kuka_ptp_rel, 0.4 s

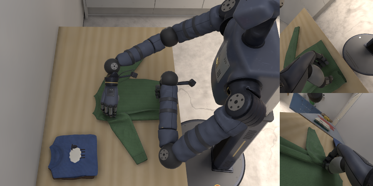R joints 45 11 -55 63 91 -60 -68, 533 72 26, -4 31 -95, -2 95 31, 0, tips 13 39 125, 17 52 126, 4 51 125, -13 47 121, -27 49 109. L joints 41 20 -76 120 45 -91 3, 295 -5 44, -4 38 -92, -9 92 39, 39, tips 15 -20 124, 21 -74 125, 4 -74 125, -12 -72 122, -27 -76 109. Torso joints 731. Base. Camera 407 781 1327, 1 -54 -84, -100 -9 4

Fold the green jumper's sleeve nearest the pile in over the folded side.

L: PTP_REL {A1 0.14, A2 8.11, A3 6.70, A4 5.70, A5 8.72, A6 7.23, A7 -8.27}
L: GRIP(64.7)
L: SET_thumb({thumb_x 0.0, thumb_y 3.9, thumb_z 0.0})
L: SET_index({index_x 0.0, index_y -3.9, index_z 0.0})
L: SET_middle({middle_x 0.0, middle_y -6.7, middle_z 0.1})
L: SET_ring({ring_x 0.0, ring_y -7.9, ring_z -0.8})
L: SET_little({little_x -0.4, little_y -6.6, little_z -0.4})
